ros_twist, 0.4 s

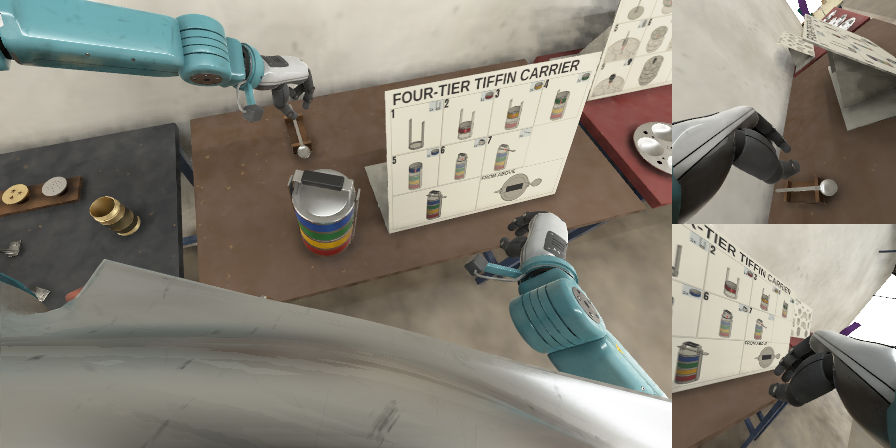R 386 -240 132, 41 3 -91, 82 -45 35, 13, tips 15 33 124, 21 61 125, 5 60 125. L 542 194 185, 16 -7 -98, -82 55 -17, 7, tips 15 -31 124, 15 -63 125, 6 -44 74. Base. Camera 104 14 618, 43 10 -90, 23 -97 0

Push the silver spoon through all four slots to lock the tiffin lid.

right_twist: {linear: {x: 0.000, y: 0.000, z: 0.000}, angular: {x: 0.00, y: 0.00, z: 0.00}}
right_gripper: {position: 0.013}
right_thumb: {thumb_x: 0.000, thumb_y: 0.000, thumb_z: 0.000}
right_index: {index_x: 0.000, index_y: 0.000, index_z: 0.000}
right_middle: {middle_x: 0.000, middle_y: 0.000, middle_z: 0.000}
left_twist: {linear: {x: 0.093, y: 0.051, z: -0.156}, angular: {x: 0.35, y: -0.19, z: -0.48}}
left_gripper: {position: 0.007}
left_thumb: {thumb_x: 0.000, thumb_y: 0.000, thumb_z: 0.000}
left_index: {index_x: 0.000, index_y: 0.000, index_z: 0.000}
left_middle: {middle_x: 0.000, middle_y: 0.000, middle_z: 0.000}
cmd_vel: {linear: {x: 0.000, y: 0.000}, angular: {z: 0.000}}
